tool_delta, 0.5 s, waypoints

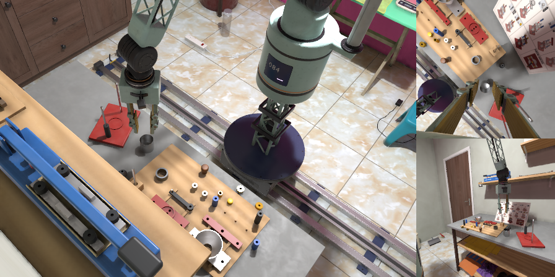R -154 1038 809, -2 100 1, -100 -2 0, 44. Camera 1262, 6 80 59, 100 -7 0

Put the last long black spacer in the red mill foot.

R604327524502501468500
